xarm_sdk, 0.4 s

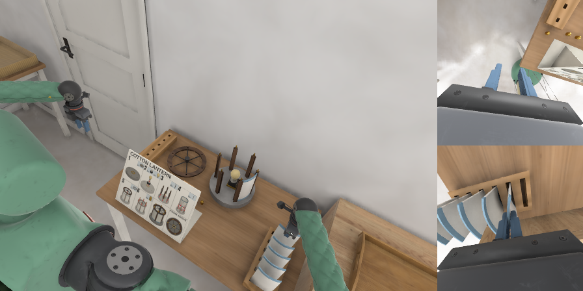R 611 -594 967, 0 0 -100, 100 -3 0, 4. L 503 454 1082, 0 0 -100, 7 -100 0, 36. Base. Camera 2 -463 1981, 63 26 -73, 49 -86 11
right.set_servo_cartesian([611.3, -594.1, 967.0, 179.9, 0.0, 88.5])
right.set_gripper_position(34)
left.set_servo_cartesian([503.4, 453.6, 1082.0, -179.9, 0.1, 3.9])
left.set_gripper_position(278)
base.move(0.0, 0.0, 0.0)

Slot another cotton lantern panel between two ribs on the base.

right.set_servo_cartesian([619.1, -564.1, 1038.1, 179.9, -0.1, 89.1])
right.set_gripper_position(48)
left.set_servo_cartesian([503.1, 453.8, 1082.2, -180.1, 0.1, 3.9])
